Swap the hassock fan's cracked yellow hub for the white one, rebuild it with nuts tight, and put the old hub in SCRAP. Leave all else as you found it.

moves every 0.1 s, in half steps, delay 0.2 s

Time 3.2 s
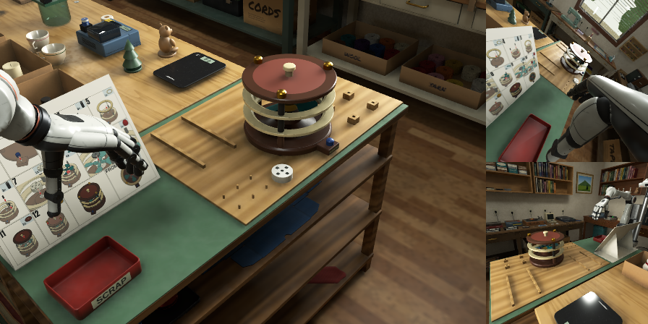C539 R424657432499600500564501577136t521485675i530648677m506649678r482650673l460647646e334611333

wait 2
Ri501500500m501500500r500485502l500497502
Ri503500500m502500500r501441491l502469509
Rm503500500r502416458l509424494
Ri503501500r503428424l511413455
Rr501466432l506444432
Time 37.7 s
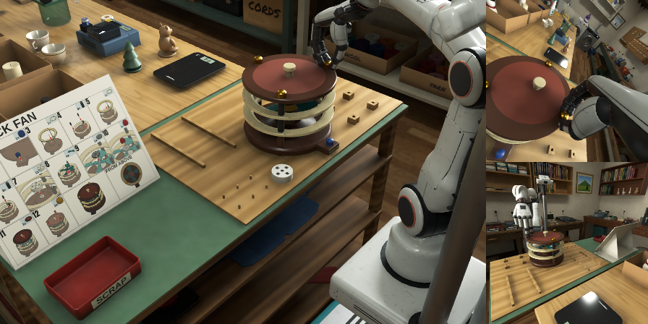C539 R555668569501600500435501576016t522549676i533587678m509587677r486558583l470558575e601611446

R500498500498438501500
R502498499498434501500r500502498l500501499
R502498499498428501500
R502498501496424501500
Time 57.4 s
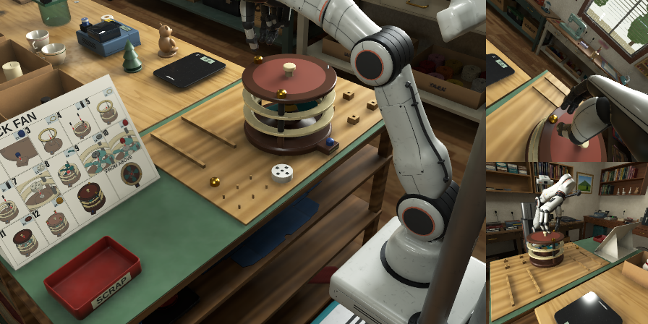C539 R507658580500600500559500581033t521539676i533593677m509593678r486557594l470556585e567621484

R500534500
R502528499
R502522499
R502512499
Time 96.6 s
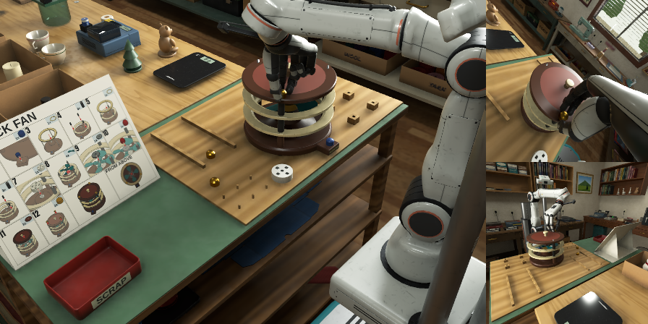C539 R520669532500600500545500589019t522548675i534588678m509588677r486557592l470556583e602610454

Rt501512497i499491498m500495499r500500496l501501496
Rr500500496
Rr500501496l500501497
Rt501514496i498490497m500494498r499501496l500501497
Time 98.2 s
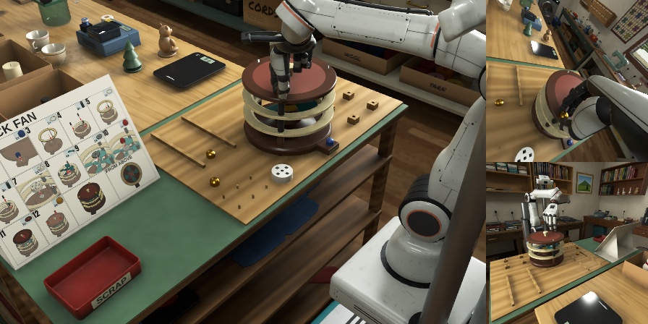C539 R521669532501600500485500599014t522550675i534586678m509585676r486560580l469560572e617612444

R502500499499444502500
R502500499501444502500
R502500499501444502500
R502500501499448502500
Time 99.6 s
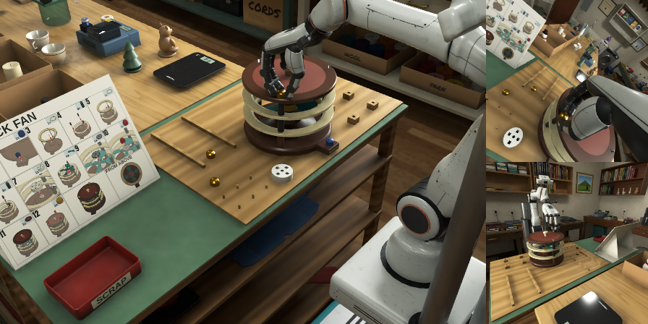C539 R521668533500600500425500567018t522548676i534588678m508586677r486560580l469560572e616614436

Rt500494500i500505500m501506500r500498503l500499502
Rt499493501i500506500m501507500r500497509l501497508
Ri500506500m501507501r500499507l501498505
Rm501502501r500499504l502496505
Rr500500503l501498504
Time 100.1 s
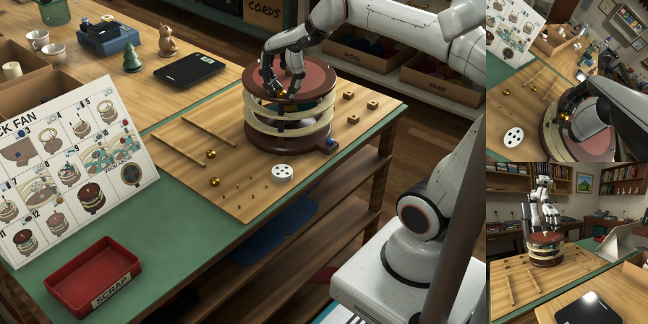C539 R521669532500600500425500567030t522542676i534594678m508593677r486558585l469557577e616614436

Rt500499500l501498504
R500498500500510500500i499500500r500500503
R500498500500532500500r500500503l500500502
R500498500500548500500i500498500r500500503
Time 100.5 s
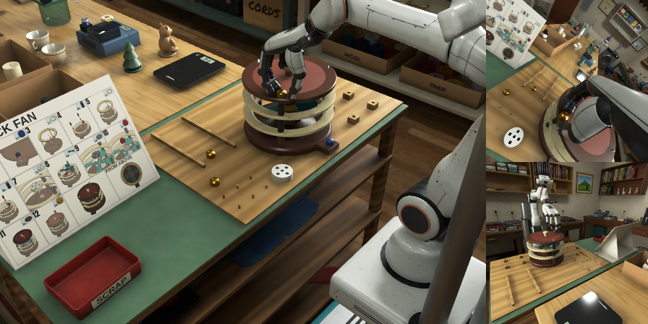C539 R521669532500600500426500567034t521540676i534596678m509594678r486558590l470555582e616614436

R500498500500554500500r500500503l500501502
R498500501500560500500
R498500501500564500500i500499500
R498498501501570498500
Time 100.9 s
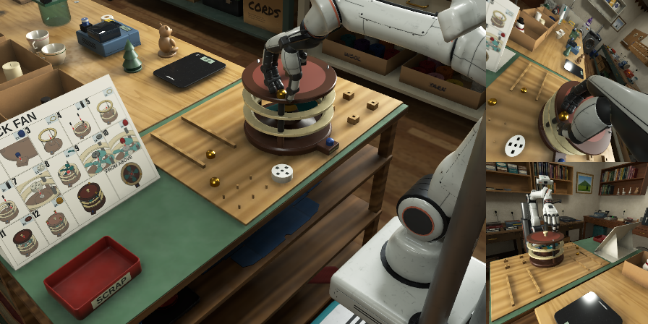C539 R521668532499600500455500589033t521540676i534594678m509594678r486558593l469555584e619614439

R497498503501576498500
R483500514501558498500
R466500530499524498500
R484500527
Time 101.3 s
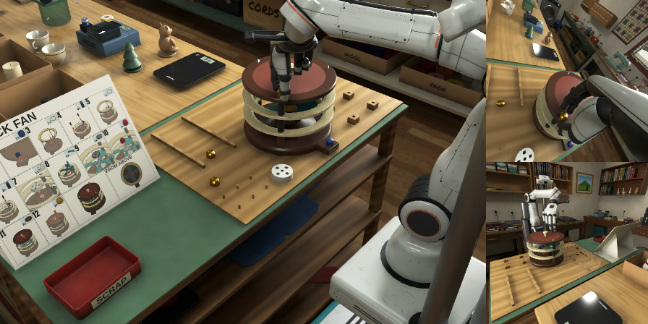C539 R520668533498600501507499600033t521540676i533594678m509594678r486558594l470555584e612611448

R522502509
R549498496
R558498494
R542498479t495505499
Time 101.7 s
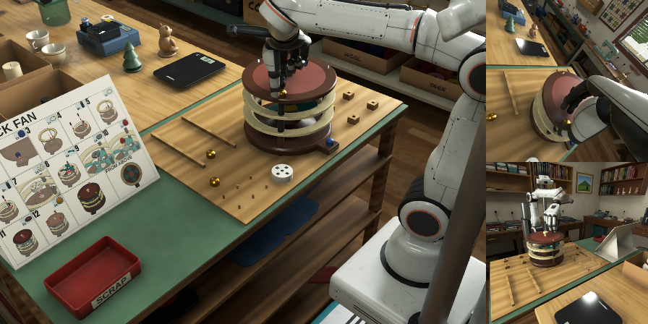C539 R519668536499600500512501599036t526536677i533594678m509594678r486558594l470555584e610611448

R513498454t497505499
R483500458t499501500
R461500484t501500500
R446502501
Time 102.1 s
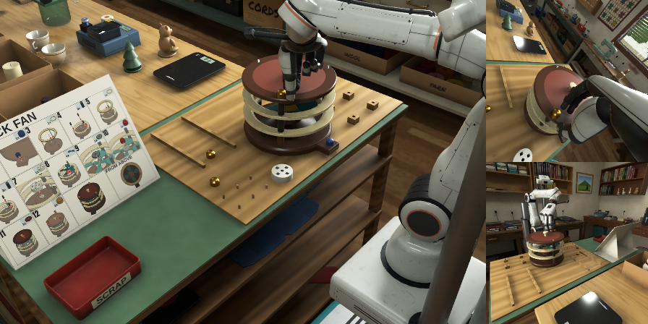C539 R526668530499600501512500599033t520540676i534595678m509594678r486558594l470555584e617612446

R443504504i500492499
R463502520i500494499
R488500542i500499500m500493498
R518498539i500501500
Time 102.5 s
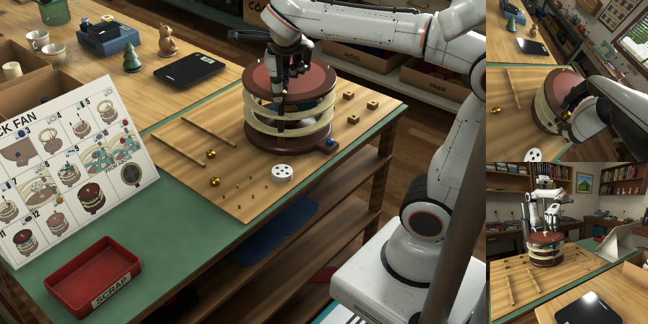C539 R515668531500600500512500599035t521539676i534593678m509599679r486558594l470555584e608610451

R541498516m500499500
R554498499
R556498493t496501500m500501500
R540500478t495505499
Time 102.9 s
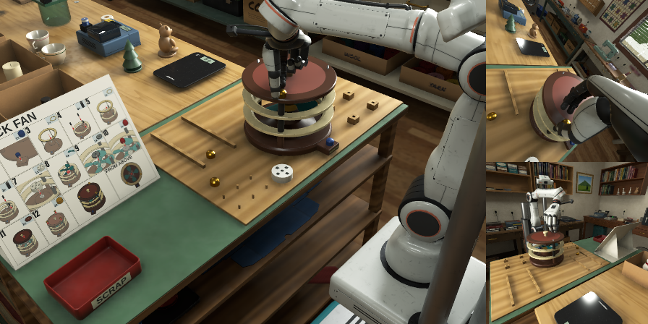C539 R520668536500600499512501599036t526536677i534593678m509593678r486558594l470555584e610611448

R511500453t497505499
R483500460t500501500
R460500486
R446502501
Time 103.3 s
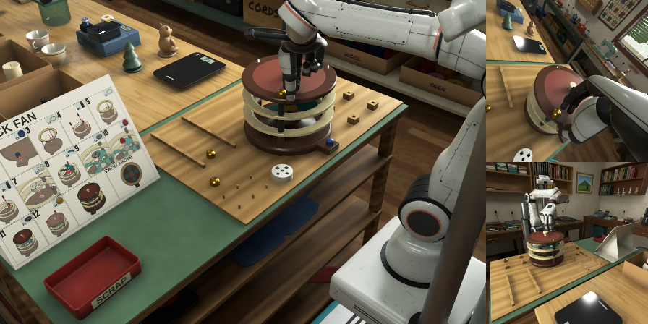C539 R526668530499600501512500599034t520540676i534595678m509594678r486558594l470555584e617612446

R443502502i500493499
R463500520i500494499
R487500544i500499500m500493498
R517498540m500496499
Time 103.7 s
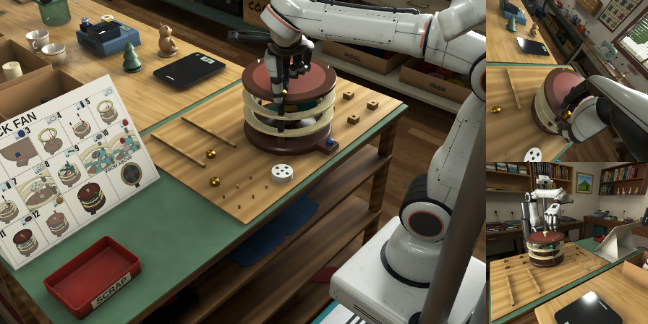C539 R516668531500600500512500599036t521539677i534593678m509599679r486558594l470555584e608610451

R541498516m500499500
R553498497i500501500
R556498493
R539498480t496505499
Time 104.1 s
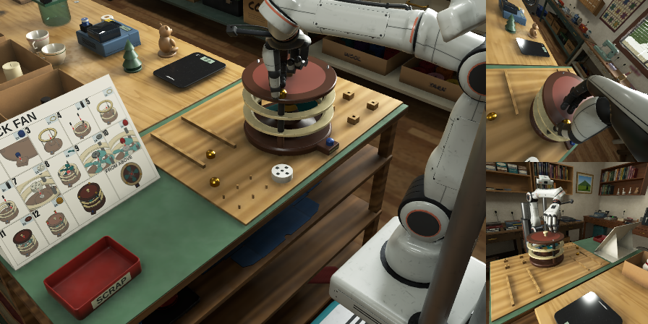C539 R520668536500600499512501599036t525536678i534593678m509593678r486558594l470555584e611611448

R511498455t498504499
R481500457t500501500
R461500484
R446502501
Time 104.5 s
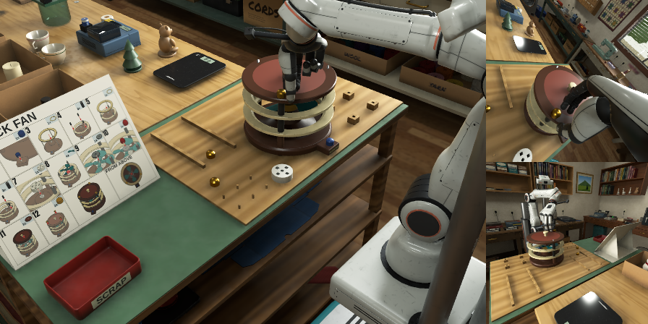C539 R526668530499600501512500599033t521540677i534595678m509593678r486558594l470555584e617612446

R443502504i500492498
R463500520i499493499
R485500544i500499500m500493498
R517500540
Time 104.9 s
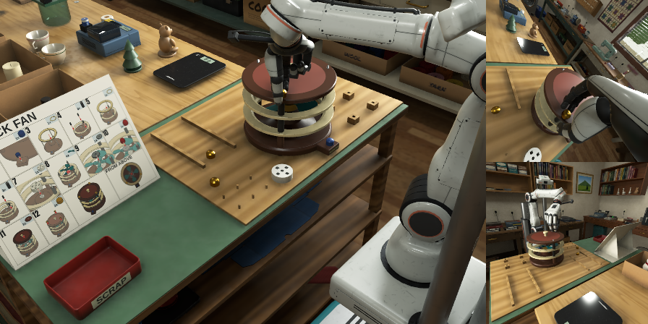C539 R516668531500600500512500599035t521539677i534593678m509599679r486558594l470555584e608610451

R541498518i500502500
R553498497m500501500
R556498493m500501500
R540498478t495505498
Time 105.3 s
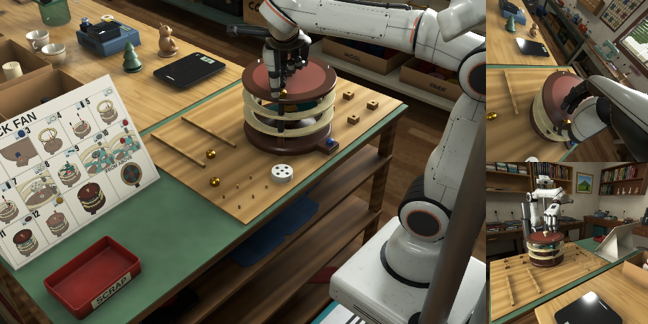C539 R520668536500600499512501599036t526536678i534593678m509593678r486558594l470555584e611611448

R511498455
R481500459t500501500
R460500486t501499500
R446502501
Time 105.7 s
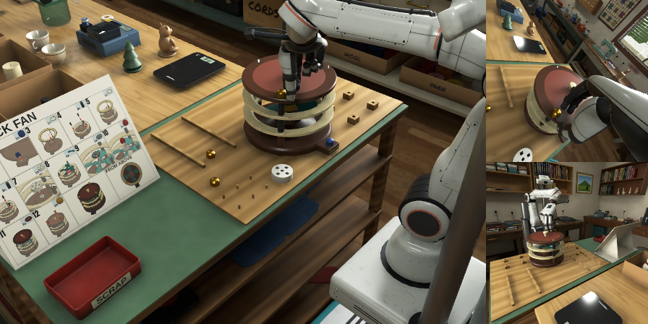C539 R526668530499600501512500599033t520540676i533595678m509594678r486558594l470555584e617612446

R443502502i500492499
R463500520i500494499
R487500544i500499500m500492498
R517500540
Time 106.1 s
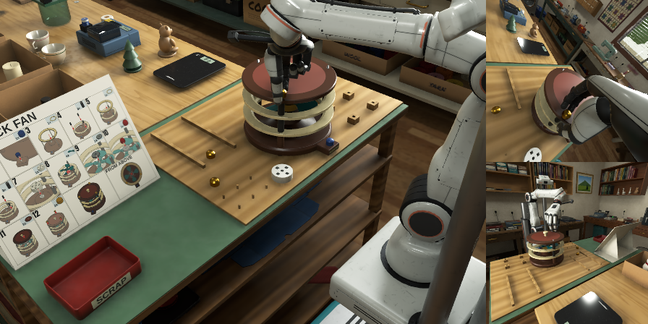C539 R516668531500600500512500599036t521539676i534593678m509599679r486558594l470555584e608610451

R541498518m500499500
R552498499i500501500
R556498493m500501500
R540498478t496506499
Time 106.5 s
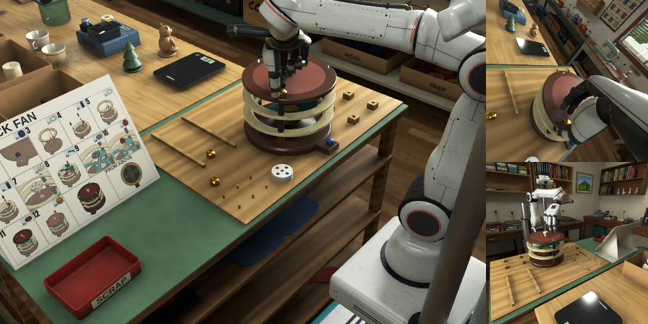C539 R520668536500600499512501599036t525536677i534593678m509593678r486558594l470555584e610611448

R511498455
R481500459t499501500
R459500484
R446502501t500499500
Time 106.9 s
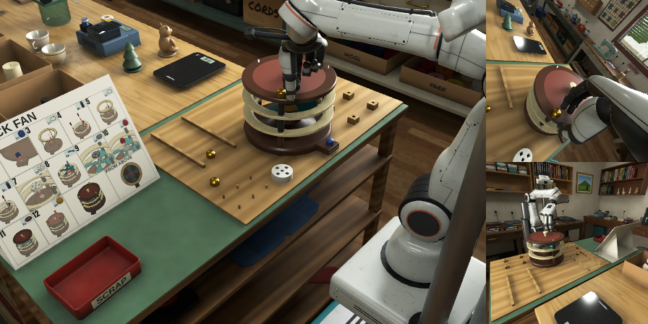C539 R526668530499600501512500599033t521540676i534595678m509593678r486558594l470555584e617612446

R443502504i500492498
R463500520i500494499
R487500544i500499500m501493498
R517500540m500495499
